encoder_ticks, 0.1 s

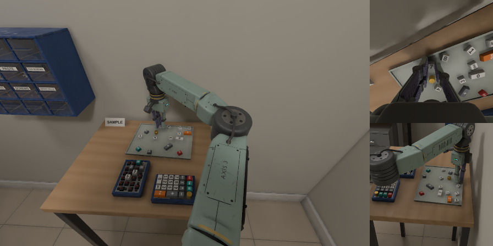R joints 32 98 -86 72 -84 96 -106, 843 50 32, 0 0 -100, -55 -83 0, 15. Torso joints 568. Base. Camera 242 -8 510, 78 -7 -62, -10 -100 0
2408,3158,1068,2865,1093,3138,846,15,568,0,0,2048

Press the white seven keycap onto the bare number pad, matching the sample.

2410,3175,1080,2873,1106,3153,850,11,568,0,0,2048
